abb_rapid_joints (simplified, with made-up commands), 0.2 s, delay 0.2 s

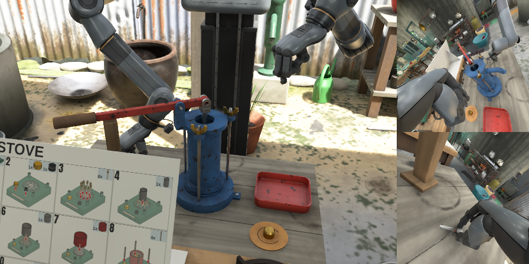R joints 53 46 -112 99 29 -78 159, 441 -228 17, 0 0 -100, 48 -88 0, 2, tips 17 34 124, 25 59 125, 6 45 63, -14 42 56. L joints 10 39 -4 132 63 -91 -15, 475 191 345, 1 1 -100, -55 84 0, 0, tips 25 -43 81, 23 -47 124, 6 -44 75, -13 -40 67. Torso joints 673. Base. Camera 1312 126 685, -85 -15 -51, -17 98 0
T_ROB_R: MoveAbsJ [53.4,45.8,-112.5,99.4,29.0,-78.0,159.3], v10, fine, tool0;
T_ROB_R: g_MoveTo 1.6;
T_ROB_R: Set_thumb [17.1,34.0,123.6];
T_ROB_R: Set_index [24.6,59.1,124.9];
T_ROB_R: Set_middle [5.6,45.1,63.2];
T_ROB_R: Set_ring [-13.5,42.5,56.4];
T_ROB_L: MoveAbsJ [10.1,39.2,-4.3,131.7,62.8,-90.8,-14.9], v10, fine, tool0;
T_ROB_L: g_MoveTo 0.0;
T_ROB_L: Set_thumb [24.5,-42.8,80.9];
T_ROB_L: Set_index [23.4,-46.7,123.6];
T_ROB_L: Set_middle [5.6,-43.9,74.9];
T_ROB_L: Set_ring [-13.1,-39.9,67.1];
Set_torso [672.5];
Set_base [0.0,0.0,0.0];

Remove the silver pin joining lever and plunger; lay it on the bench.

T_ROB_R: MoveAbsJ [53.5,46.0,-112.4,99.7,29.0,-78.1,159.2], v10, fine, tool0;
T_ROB_R: g_MoveTo 3.1;
T_ROB_R: Set_thumb [17.2,32.5,123.6];
T_ROB_R: Set_index [24.6,60.4,125.0];
T_ROB_R: Set_middle [5.6,45.2,63.1];
T_ROB_R: Set_ring [-13.4,42.5,56.3];
T_ROB_L: Set_thumb [25.1,-43.1,80.5];
T_ROB_L: Set_index [23.4,-48.7,124.6];
T_ROB_L: Set_middle [5.6,-44.0,74.9];
T_ROB_L: Set_ring [-13.0,-39.6,67.3];
